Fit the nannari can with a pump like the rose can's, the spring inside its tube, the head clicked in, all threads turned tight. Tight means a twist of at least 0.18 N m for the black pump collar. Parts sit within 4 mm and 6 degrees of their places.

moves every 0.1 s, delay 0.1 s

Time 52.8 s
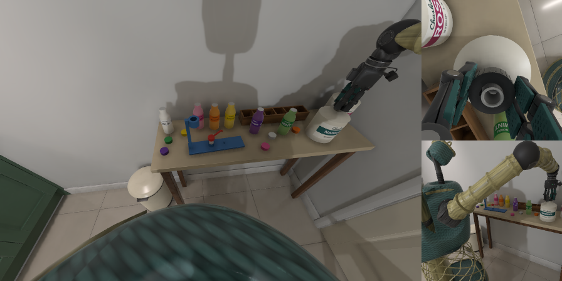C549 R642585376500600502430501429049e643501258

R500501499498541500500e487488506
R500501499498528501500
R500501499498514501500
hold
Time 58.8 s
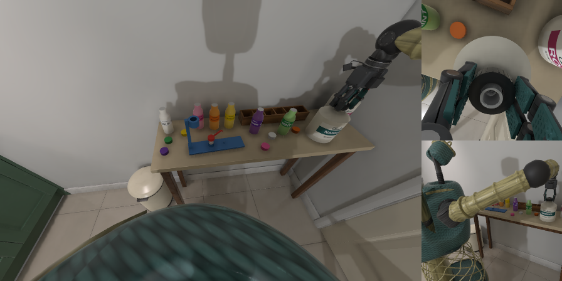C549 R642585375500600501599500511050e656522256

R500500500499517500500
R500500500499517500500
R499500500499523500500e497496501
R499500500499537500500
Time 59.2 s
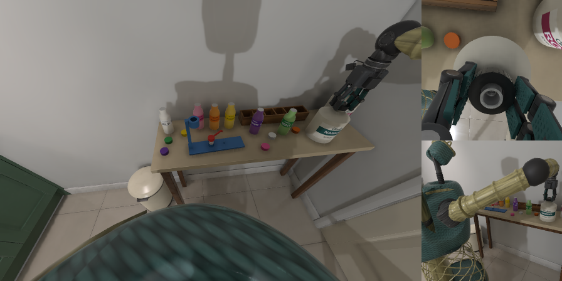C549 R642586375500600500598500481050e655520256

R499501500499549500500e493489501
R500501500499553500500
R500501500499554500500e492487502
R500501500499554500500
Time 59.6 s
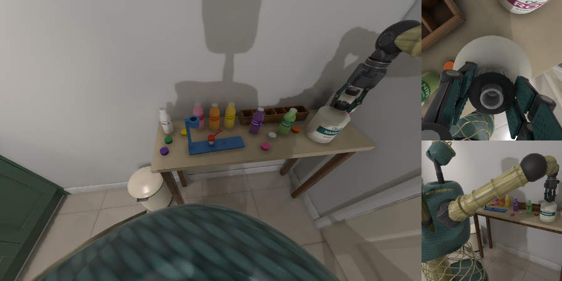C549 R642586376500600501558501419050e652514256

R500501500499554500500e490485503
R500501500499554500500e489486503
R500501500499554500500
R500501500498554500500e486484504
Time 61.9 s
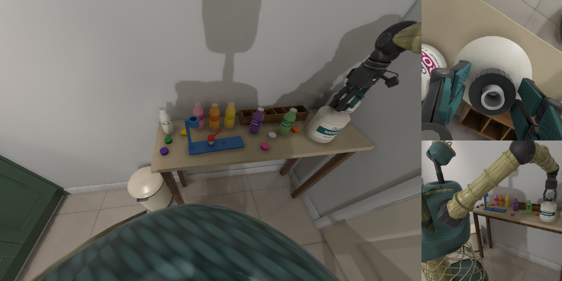C549 R642586376501600501407501464063e639497259

R499500500499475501500e509510499
R500501500500462500500
R500501500500451500500e516518496
R499499500500447500500
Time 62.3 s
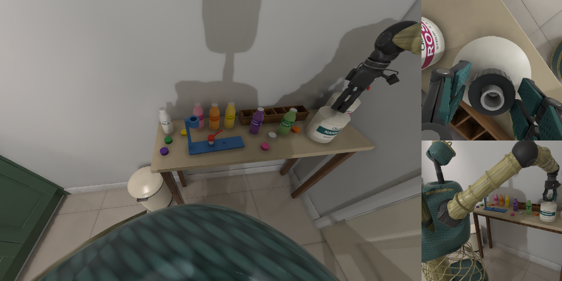C549 R642586375500600500438500421063e643502258

R500500500500446501500e516519497
R500500500501446501500
R500501500501446500500e514518497
R499500500500446500500
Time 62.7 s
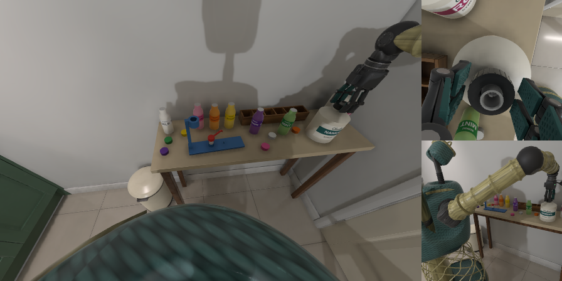C549 R642586376500600501514501401063e650510257

R499500500500446500500e510517499
R499500500500446500500
R500500499500446500500e510516499
R500499500500447501500
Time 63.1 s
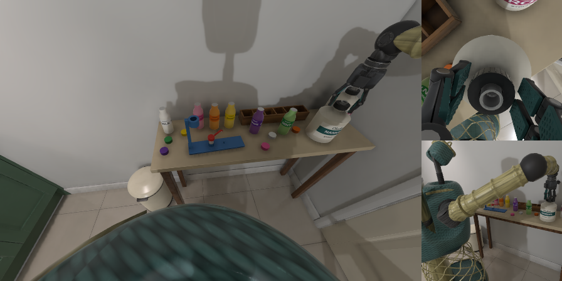C549 R642586375500600500581500442063e654517257

R500500500500447501500e508515500
R499500501501446500500
R499500500501446500500e507514500
R499500500500447500500
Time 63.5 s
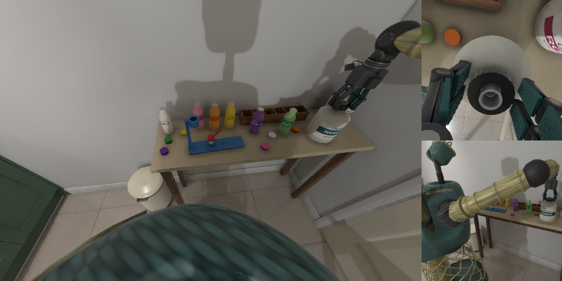C549 R642586375500600500598500518063e657522256

R500501500500448500500e506513501
R499499500500449500500
R499500500500450501500e505512500
R499499500500458501500
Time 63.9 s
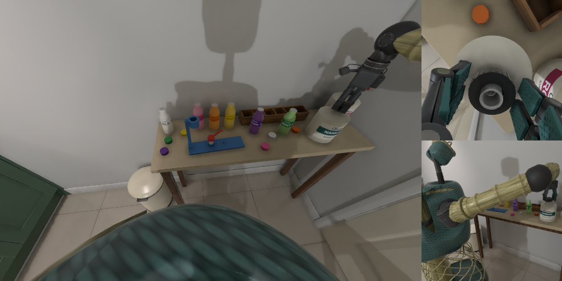C549 R642586375500600500565500576063e658526257

R500500500500468500500
R500500500501482500500
hold
hold
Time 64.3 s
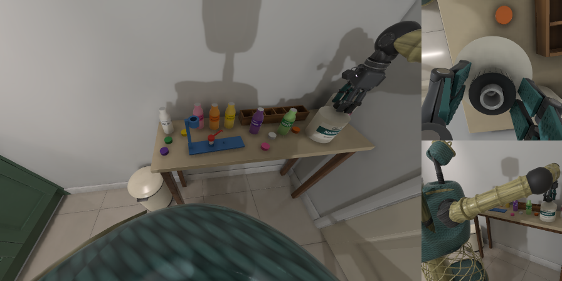C549 R642586375500600500531500595063e660529257

R499499500500500500477
R499499500
hold
hold
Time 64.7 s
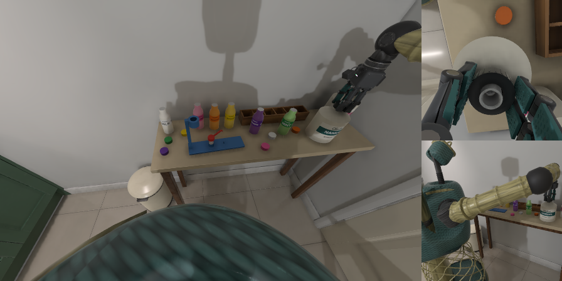C549 R642586376500600500530500595050e660529256

R499500500500502500500
R499500500500511500500e500501501
R499500500499522500500
R500500499499535500500e497493500
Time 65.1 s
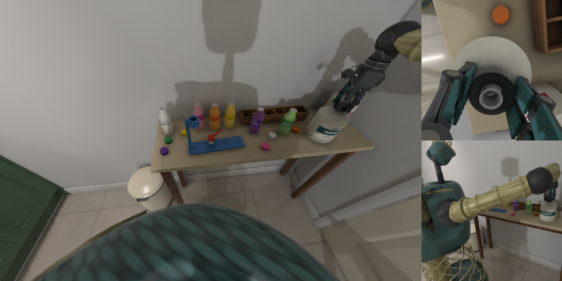C549 R642586376500600500546500589049e659528257

R500500499499545499500e497492500
R500500499499550499500
R499500500499552500500e494489501
R499500500499553500500
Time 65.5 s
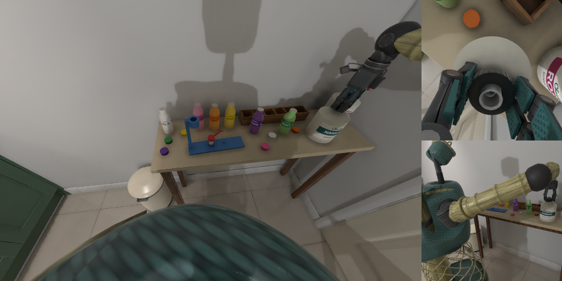C549 R642586376500600501593500537049e658524256

R500500500499553500500e493487502
R500500500498553500500e493488503
R500500500498554500500e493488502
R500500500499554500500
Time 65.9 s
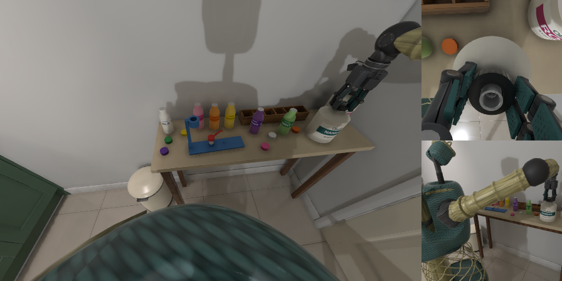C549 R642586376500600501591500459049e655519256

R500500500499554500500e491486501
R500501500499554500500e491487502
R500501500499554500500e491486502
R500501500498554500500e489485503
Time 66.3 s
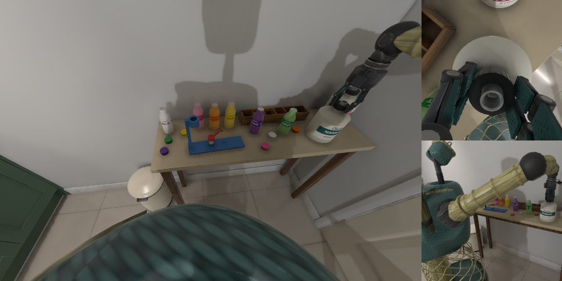C549 R642586376500600501534501406049e651512257

R500501500498554500500e488485503
R500501500498554500500
R500501500498554500500e486483505
R500501500498554500500e486484505
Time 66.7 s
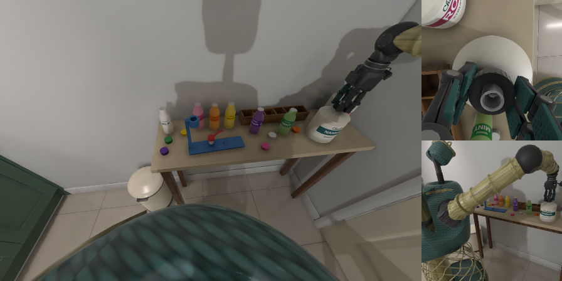C549 R642586376500600501455501411049e646505257

R500501500498554500500e484484506
R500501500498546500500
R500500500498535501500e489490505
R500500500499521501500
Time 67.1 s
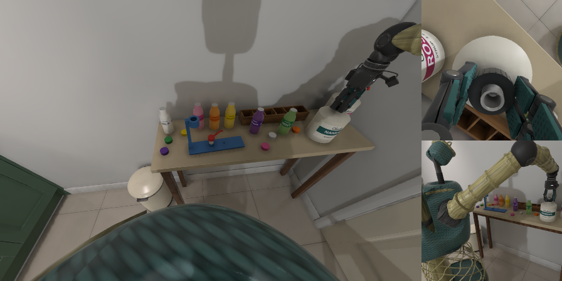C549 R642586376501600501411501454049e641499259

R500500499499508501500
hold
hold
R500500500499500501513
hold
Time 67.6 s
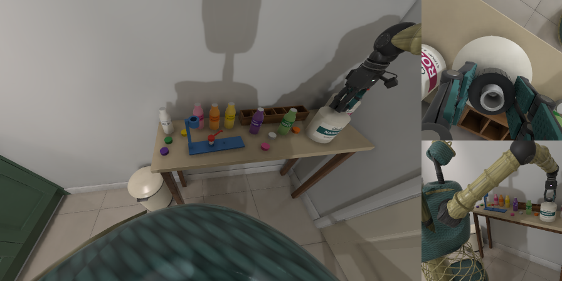C549 R642587375501600501406501466049e639498259

hold
hold
R499500500500496500500
R499500500500486500500
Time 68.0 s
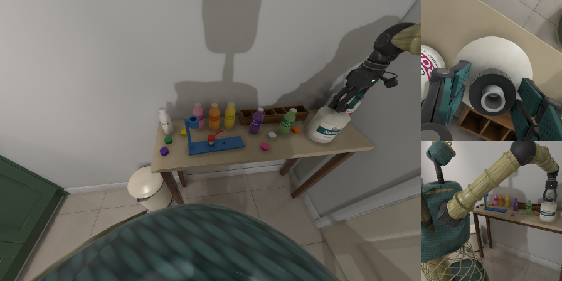C549 R642587375500600500406500465063e639498260

R499500500500474500500e510511497
R500500500500460501500
R500500499500451501500e516518496
R499499500500447500500
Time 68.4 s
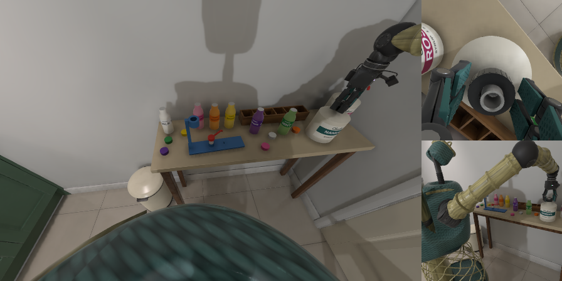C549 R642587375500600500432500427063e644504258

R499499500501446500500e515518497
R499500500501446500500
R501501500500446500500e513518498
R500500501500446500500
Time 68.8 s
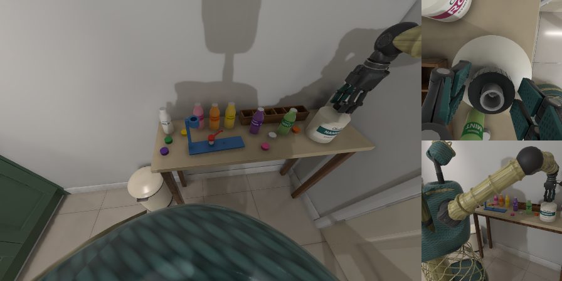C549 R642587375500600500506500400063e650511257

R499500500500446501500e510516499
R499500500500446501500e510517499
R500500500500446500500
R500500500500446500500e508514499
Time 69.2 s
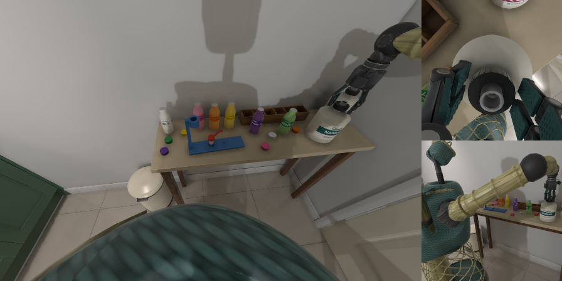C549 R642586375500600500570500428063e653516257

R499499500500446500500
R499500500501447500500e508515500
R499500500501447501500
R500501500500447501500e506514500
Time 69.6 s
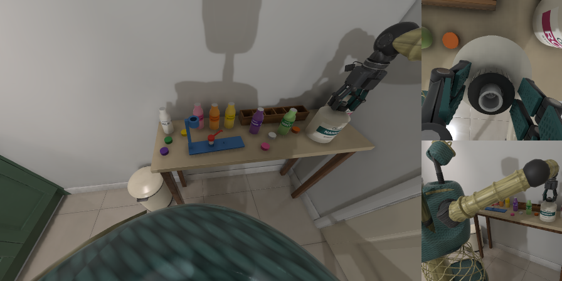C549 R642586376500600500600500500063e656522257

R500499500500448500500
R499500500500449500500e505512501
R499499500501450500500
R499500500500459500500
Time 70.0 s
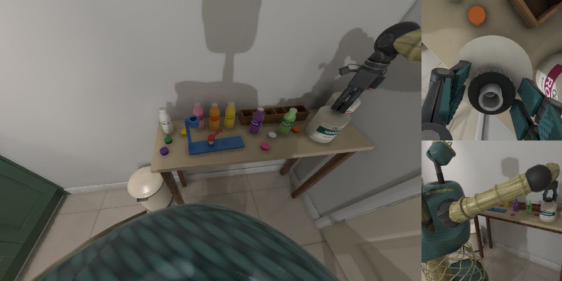C549 R642587375500600500564500577063e659528257

R499500500500470500500e502507501
R499500500500484500500
R500500500
R500499500500499500500
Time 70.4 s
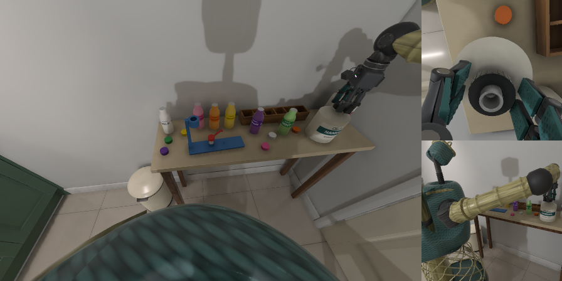C549 R642587375500600500531500595063e660530257

R499499500500500500477
hold
hold
hold
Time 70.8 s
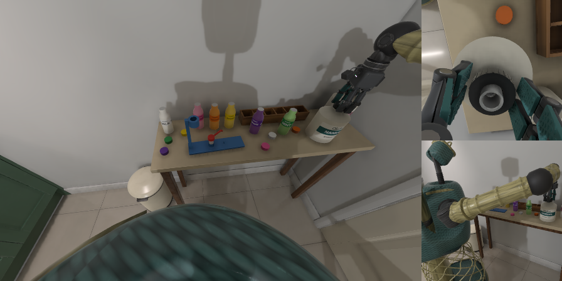C549 R642586376500600500531500595049e660530257

R500500500500502500500
R500501500500510500500
R500501500500522500500
R500501500500535500500e499496499
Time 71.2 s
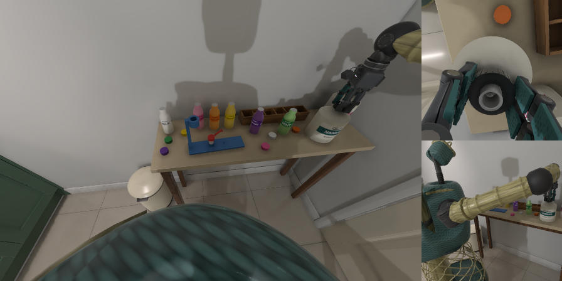C549 R642586376500600500541500591049e659528257

R500501500500545500500
R500501499499550500500e496490499
R500501500499551500500
R500501500499551499500e495489500
